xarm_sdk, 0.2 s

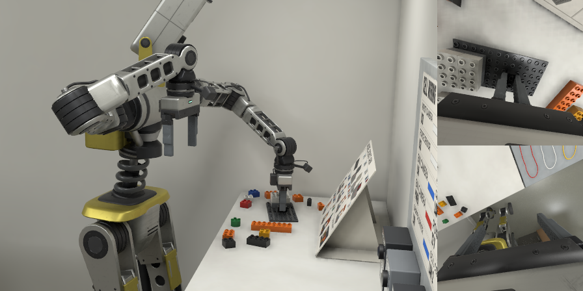R 270 -240 370, 0 0 -100, 0 -100 0, 110. L 311 433 32, -1 1 -100, 40 -92 -1, 15. Base. Camera 934 -1533 687, -39 89 -21, 91 40 1
right.set_servo_cartesian([269.8, -240.0, 369.9, -180.0, 0.0, 0.0])
right.set_gripper_position(850)
left.set_servo_cartesian([311.1, 433.0, 32.0, -179.4, 0.5, 23.5])
left.set_gripper_position(112)
base.move(0.0, 0.0, 0.0)

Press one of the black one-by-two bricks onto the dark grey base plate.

left.set_servo_cartesian([311.2, 433.0, 29.0, -179.4, 0.5, 23.5])
left.set_gripper_position(56)
base.move(0.2, 0.1, 0.0)
